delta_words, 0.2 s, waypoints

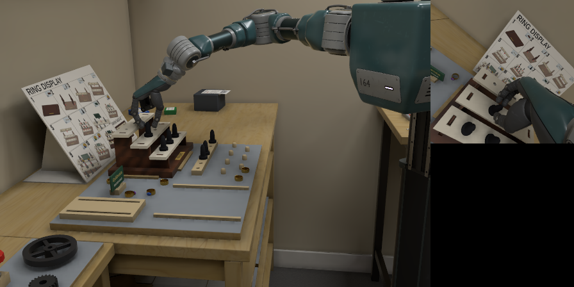R -201 336 1259, -3 100 2, -98 -4 17, 19, tips 15 29 124, 24 62 125, 6 64 125, -10 41 58, -22 40 52. Base. Camera 478, -1 30 95, 100 4 0

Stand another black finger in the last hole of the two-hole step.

R right 0 open 5t500498501i499504500m500502500r500499506l501499505 B500500500
